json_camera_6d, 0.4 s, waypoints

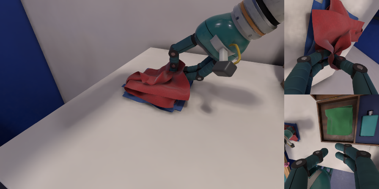R 416 -90 63, -27 69 67, 85 49 -16, 15, tips 0 -17 145, 12 16 147, -12 16 146. L 81 -59 328, -49 32 81, -82 -50 -30, 0, tips 0 5 142, 12 -6 145, -12 -6 145. Base. Head 26 35. Camera 192, 0 -81 -58
{"right": {"position": [0.416, -0.090, 0.063], "rotation": [0.441, -0.525, 0.728, 0.855, 0.492, -0.163], "gripper": 0.015, "thumb": [0.000, -0.017, 0.145], "index": [0.012, 0.016, 0.147], "middle": [-0.012, 0.016, 0.146]}, "left": {"position": [0.081, -0.059, 0.328], "rotation": [-0.305, 0.806, -0.507, -0.816, -0.496, -0.298], "gripper": 0.000, "thumb": [0.000, 0.005, 0.142], "index": [0.012, -0.006, 0.145], "middle": [-0.012, -0.006, 0.145]}, "base": [0.000, 0.000, 0.000], "head": [0.451, 0.618]}

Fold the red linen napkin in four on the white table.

{"right": {"position": [0.416, -0.090, 0.063], "rotation": [0.441, -0.525, 0.728, 0.855, 0.493, -0.163], "gripper": 0.015, "thumb": [0.000, -0.017, 0.145], "index": [0.012, 0.015, 0.147], "middle": [-0.012, 0.016, 0.147]}, "left": {"position": [0.083, -0.060, 0.326], "rotation": [-0.310, 0.802, -0.510, -0.820, -0.497, -0.283], "gripper": 0.001, "thumb": [0.000, -0.006, 0.136], "index": [0.012, 0.003, 0.141], "middle": [-0.012, 0.003, 0.141]}, "base": [0.000, 0.000, 0.000], "head": [0.451, 0.618]}
